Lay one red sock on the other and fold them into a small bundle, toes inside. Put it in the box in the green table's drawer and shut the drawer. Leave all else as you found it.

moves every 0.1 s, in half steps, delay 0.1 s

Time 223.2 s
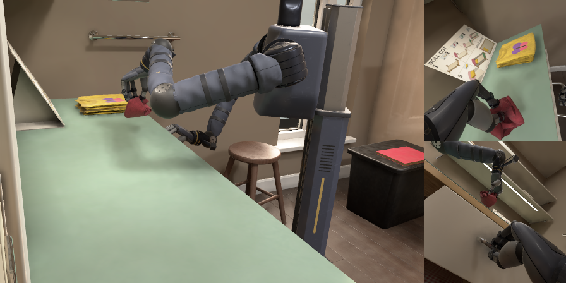C519 R457640644420541457463409481000t515538624i521553626m504551626r487551621l472556610e533581708 L436589609498600501592502460005t518472625i522451625m508452626r487452622l472451609e474566522

Rt500505498i500497499m500498499r500496500l500498499
Rt502520492i499491496m501494497
Rt504532482i498484491m501490494l501497499
Rt505536479i498482490m501491495r501494497
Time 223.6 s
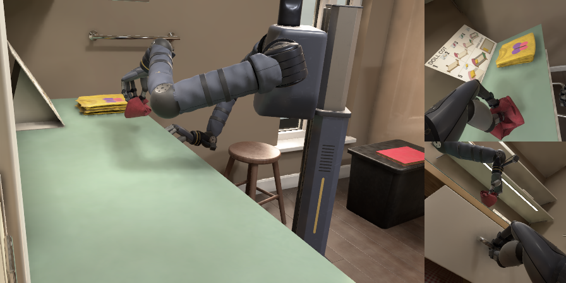C519 R457640644420541457463409480000t515542623i522550624m504547624r487549622l472556609e533581708 L436589609498600501592502460005t518472625i522451625m508452626r487452622l472451609e474566522

R508498504m501492496r502493497
R522496511t505533481l501496499
R541496521i497482491
R564496533
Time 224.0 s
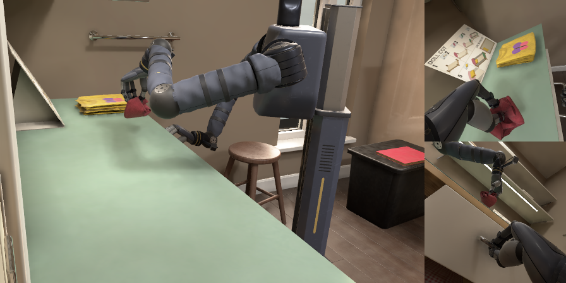C519 R459641646420541457464409480000t516542623i522550624m507546624r488548622l472556610e534580709 L436590608498600501592502460005t518472625i522451625m508452626r487452622l472451609e474566522

R578496541 L509498508500502500500
R585496544 L519502526500508500500
R585498544 L535508552500518500500
R587498545 L551512577500526500500
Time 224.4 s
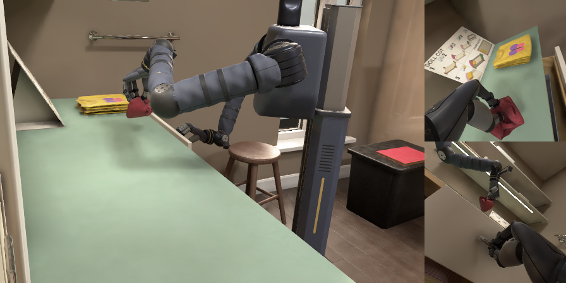C519 R472641653420541457464409480000t516542623i522550624m507545624r488548622l472556610e540577713 L438590612499600501590502456005t518472625i522451625m508452626r487452622l472451609e474566524

R587496545e531476519 L563514595499532498500
R589496545 L568514604499536498500t500469488
R587496545 L568514604500536500500e503492573
R587496545t503534481 L570514603500536500500e497464565
